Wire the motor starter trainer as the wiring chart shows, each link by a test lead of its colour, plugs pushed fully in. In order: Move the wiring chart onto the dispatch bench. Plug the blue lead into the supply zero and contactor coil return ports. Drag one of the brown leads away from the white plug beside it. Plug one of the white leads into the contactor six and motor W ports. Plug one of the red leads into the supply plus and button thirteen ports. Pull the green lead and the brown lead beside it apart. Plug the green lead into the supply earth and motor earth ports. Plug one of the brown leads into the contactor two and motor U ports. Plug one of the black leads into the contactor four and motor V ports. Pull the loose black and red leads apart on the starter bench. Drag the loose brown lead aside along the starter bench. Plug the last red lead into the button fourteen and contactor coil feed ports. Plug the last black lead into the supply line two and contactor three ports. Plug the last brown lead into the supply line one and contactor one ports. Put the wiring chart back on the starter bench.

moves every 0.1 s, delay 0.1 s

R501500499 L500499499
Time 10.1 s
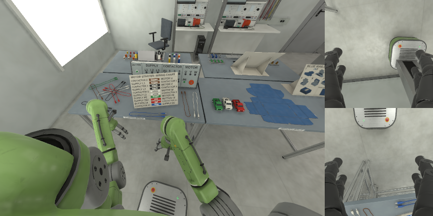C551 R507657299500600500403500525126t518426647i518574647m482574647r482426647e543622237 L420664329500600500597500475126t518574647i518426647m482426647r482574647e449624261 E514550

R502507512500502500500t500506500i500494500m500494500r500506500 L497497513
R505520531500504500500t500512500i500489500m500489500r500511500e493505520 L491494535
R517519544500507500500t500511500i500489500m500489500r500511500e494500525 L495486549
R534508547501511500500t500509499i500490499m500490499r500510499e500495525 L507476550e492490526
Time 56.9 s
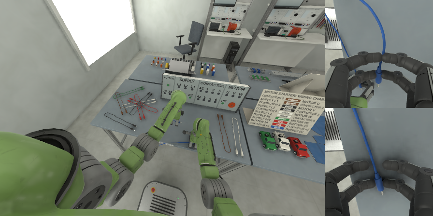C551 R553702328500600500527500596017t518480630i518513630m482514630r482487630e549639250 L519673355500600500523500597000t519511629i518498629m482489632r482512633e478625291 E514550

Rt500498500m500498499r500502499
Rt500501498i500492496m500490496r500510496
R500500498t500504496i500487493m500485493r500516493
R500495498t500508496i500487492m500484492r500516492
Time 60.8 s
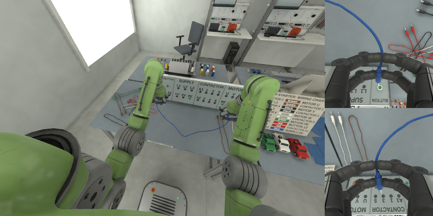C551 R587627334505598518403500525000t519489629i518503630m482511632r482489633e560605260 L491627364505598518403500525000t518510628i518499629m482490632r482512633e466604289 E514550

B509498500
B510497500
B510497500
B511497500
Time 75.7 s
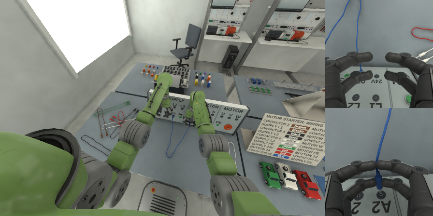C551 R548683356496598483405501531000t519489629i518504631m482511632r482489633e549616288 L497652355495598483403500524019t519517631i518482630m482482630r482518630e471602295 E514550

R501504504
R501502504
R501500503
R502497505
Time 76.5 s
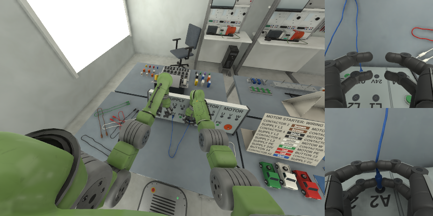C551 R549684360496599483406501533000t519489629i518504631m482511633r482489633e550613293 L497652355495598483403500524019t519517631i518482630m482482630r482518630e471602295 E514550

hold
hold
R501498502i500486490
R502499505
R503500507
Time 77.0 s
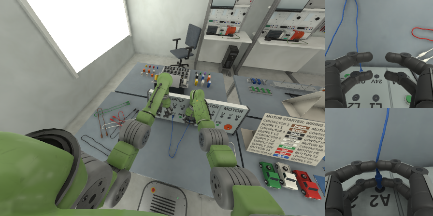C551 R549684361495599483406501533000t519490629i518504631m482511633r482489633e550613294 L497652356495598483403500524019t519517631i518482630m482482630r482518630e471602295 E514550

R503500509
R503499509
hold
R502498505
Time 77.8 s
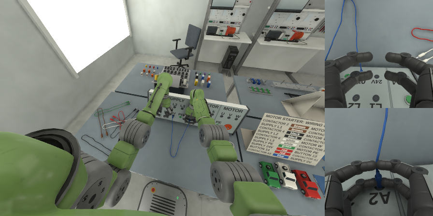C551 R550685363495599483406501533000t519489629i518504631m482511633r482489633e550610298 L497652356495598483403500524019t519517631i518482630m482482630r482518630e471602297 E514550

R501499499t500495501i500510500m500503497r500497497
Rt500493502i500513501m500506498r500494498
R500492499t500494502i500513502m500507499r500493499
R499483497i500507501
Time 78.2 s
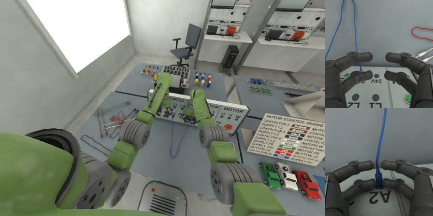C551 R550685362495598483406501533014t519484630i518514631m482515631r482485631e550611295 L497653355495598483403500524019t519517631i518482630m482482630r482518630e470602295 E514550

R498472493i500502500m500502500r500498500 L486499497501500499500
R497463488 L465499498503500499500
R501458483500502500500 L448499499504500499500
R508456478500505499500 L440499500505500499500
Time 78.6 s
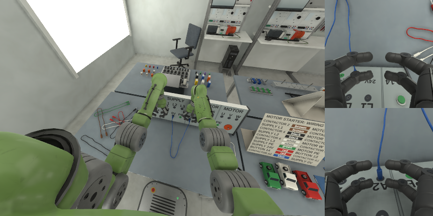C551 R549673360495599484406501533020t519482631i518518631m482518631r482482631e549610292 L488652355496599486403500524019t519517631i518482630m482482630r482518630e467603293 E514550

R525464474500511498500 L438500500505500499500
R543478473500519496500 L438500500505500499500
R556489473500525496500 L439500500504500500500
R562493474501527496500e523500480 L438499501505500500500e480515496
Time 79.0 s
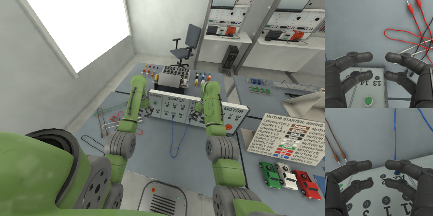C551 R562660350496599487414503552020t519482631i518518631m482518631r482482631e554610283 L462653357499600493403501524019t519517631i518482630m482482630r482518630e457608287 E514550

R562495474501527496500e523499481 L438500501505500500500e480515498
R561495473501527496500e522497483 L438500500505500500500e480510499
R560494473501527496500e522498485 L453499499503500500500e485504500
R560493473501526496500e522499487 L477499499e493501501
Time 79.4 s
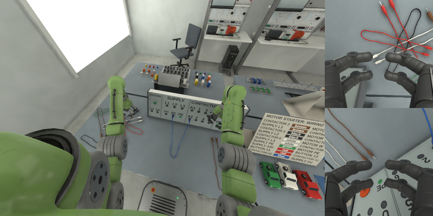C551 R587657340497600492441505580020t519482631i518518631m482518631r482482631e563610274 L436652357501600499403501524019t519517631i518482630m482482630r482518630e448613285 E514550

R560494474502526497500e523501488
R561495474502526497500
R561495474502526497500
R560494474503526498500
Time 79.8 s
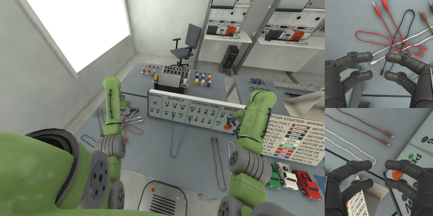C551 R612655329498600495475504597020t519482631i518518631m482518631r482482631e573610269 L434652357500600499403500525019t519517631i518482630m482482630r482518630e446613285 E514550

R559493474503526498500
R558493474503526498500
R543494480502520498500
R520497490
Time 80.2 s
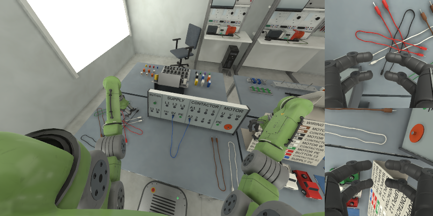C551 R637652319499600500512500599020t519482631i518518631m482518631r482482631e584610266 L434652357500600500403500525019t519517631i518482630m482482630r482518630e446613285 E514550

R504499497500502499500
hold
hold
hold
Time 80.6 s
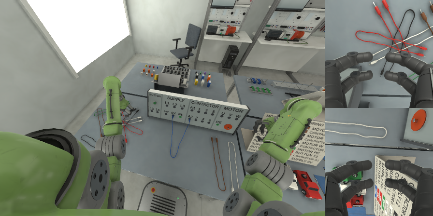C551 R640652318500600500517500599020t519482631i518518631m482518631r482482631e587610265 L434652357500600499403500524019t519517631i518482630m482482630r482518630e446613285 E514550

R498499499
R498499499
hold
hold
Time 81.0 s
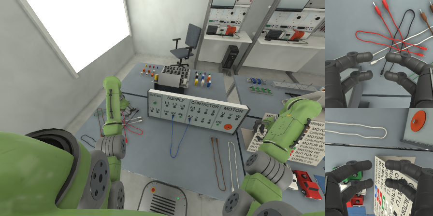C551 R639652318500600500517500599020t519482631i518518631m482518631r482482631e587610265 L433652357500600500403500524019t519517631i518482630m482482630r482518630e446613285 E514550

hold
B494502500
R499499499 B483505500
B471509500
B461512501
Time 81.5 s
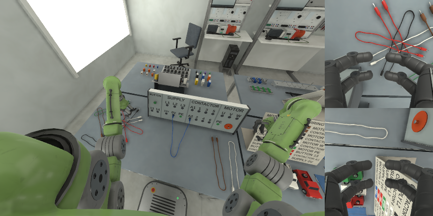C551 R639652317499600500517500599020t519482631i518518631m482518631r482482631e585610263 L433652356500600499403500525019t519517631i518482630m482482630r482518630e445612283 E514550

B452515501
B445517501
B439519500
B436520501
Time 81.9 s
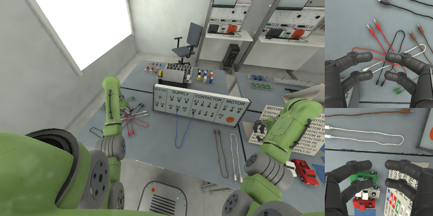C551 R639652317500600500517500599020t519482631i518518631m482518631r482482631e586610264 L433652357500600500403500524019t519517631i518482630m482482630r482518630e446613284 E514550

B435521501
B436520501
B438519500
B443518500
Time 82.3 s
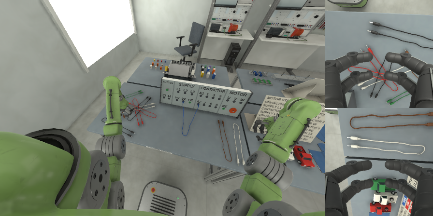C551 R639652318500600500517500599020t519482631i518518631m482518631r482482631e587610265 L434652357500600499403500524019t519517631i518482630m482482630r482518630e446613285 E514550

B450516501
B458513501
B469510500
B480507500
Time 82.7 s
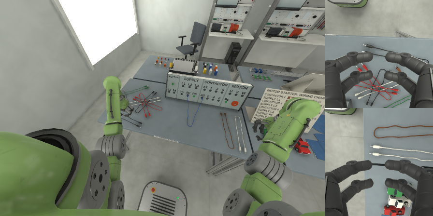C551 R640651319500600501517499599020t519482631i518518631m482518631r482482631e588610267 L434652358500600500403500525019t519517631i518482630m482482630r482518630e447613287 E514550

hold
hold
hold
hold
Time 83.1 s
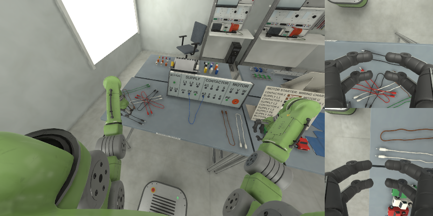C551 R640651319500600501517499599020t519482631i518518631m482518631r482482631e588610267 L434652358500600500403500525019t519517631i518482630m482482630r482518630e447613287 E514550

hold
hold
hold
hold
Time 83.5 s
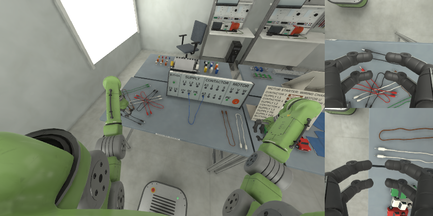C551 R639652318500600500517500599020t519482631i518518631m482518631r482482631e586610265 L433652357500600500403500524019t519517631i518482630m482482630r482518630e446613284 E514550

hold
hold
hold
R492520501t500496500i500505500m500504500r500496500 L516505494
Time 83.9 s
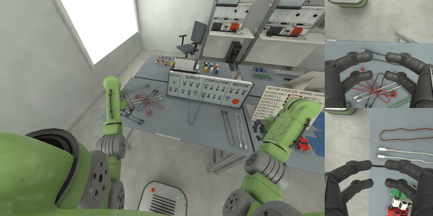C551 R639652318500600500517500599020t519482631i518518631m482518631r482482631e587610265 L434652358500600499403500524019t519517631i518482630m482482630r482518630e446613285 E514550

R485541503t500490501i500510500m500510500r500490500 L530510490
R482552503t500487501i500512500m500512500r500488500 L524509492
R484550504 L510502497
R487546504t500496500
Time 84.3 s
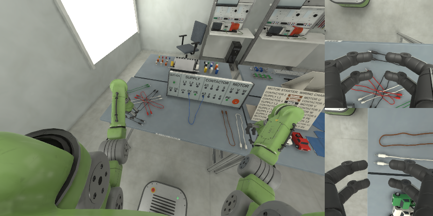C551 R635665320500600500517500599037t519473632i518526631m482526631r482474631e583619265 L442655355500600500403500525019t519517631i518482630m482482630r482518630e449615282 E514550

R491538503
R496522501t500500499
R498508499
hold
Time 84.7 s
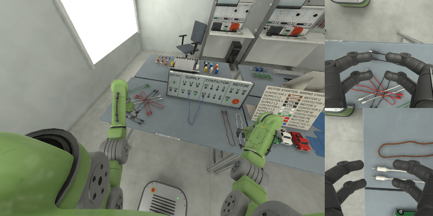C551 R631682321500600500517500599046t519469631i518530631m482531631r482469631e580627263 L442655355500600499403500525019t519517631i518482630m482482630r482518630e449615282 E514550

hold
hold
hold
R500499499
